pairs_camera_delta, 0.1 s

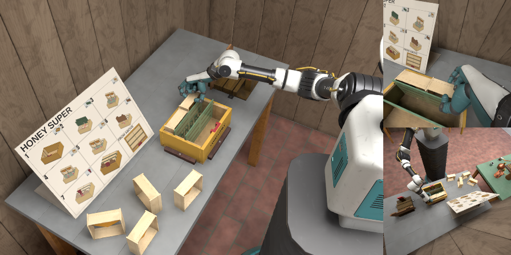R -7 -106 1469, -25 89 38, -87 -37 31, 19, tips 17 23 107, 17 70 108, 6 45 63, -10 43 56, -22 42 51. Base. Camera 1163, 0 -65 -76

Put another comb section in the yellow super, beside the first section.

position x=+0 y=+5 z=+5 rotation rx=+0.1 ry=+0.0 rz=+0.0 grip=-4 thumb thumb_x=+0 thumb_y=+1 thumb_z=-1 index index_x=+0 index_y=-2 index_z=-1 middle middle_x=+0 middle_y=+0 middle_z=+0 ring ring_x=+0 ring_y=+0 ring_z=+0 little little_x=+0 little_y=+0 little_z=+0 | base forward=+0 left=+0 turn_left=+0.0
